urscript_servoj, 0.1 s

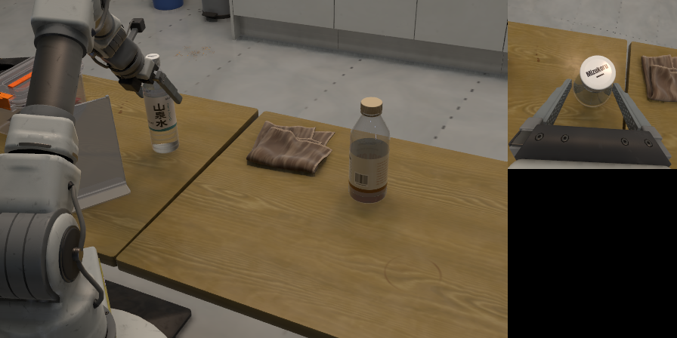R joints -65 50 13 81 120 -27 72, 282 661 132, 40 45 -80, 75 -67 0, 80. Torso joints 243. Camera 110 -642 801, 23 80 -56, 95 -31 -6
servoj([-1.1365, 0.8659, 0.2289, 1.4154, 2.0894, -0.4677, 1.2598])
rq_move(1)
set_torso([0.243])

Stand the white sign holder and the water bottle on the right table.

servoj([-1.1319, 0.7621, 0.2509, 1.5087, 2.1028, -0.4902, 1.2658])
rq_move(0)
